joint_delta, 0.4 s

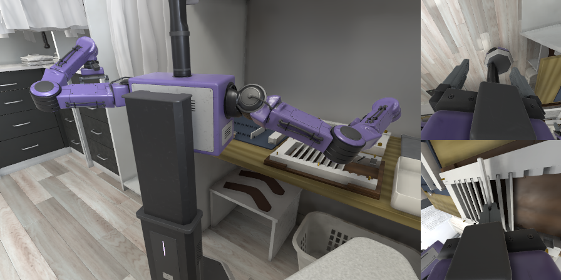R joints 146 114 47 84 -36 -122 39, 363 -573 97, 17 51 -84, -21 -82 -53, 5. L joints 89 141 122 125 -5 -154 104, 147 535 290, 0 0 -100, 77 -64 0, 94. Torso joints 806. Base. Camera -672 -415 528, 84 37 -40, 39 -92 -2

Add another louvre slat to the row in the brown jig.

R512466492279603391390495 L500499500499499500500500 B500500500
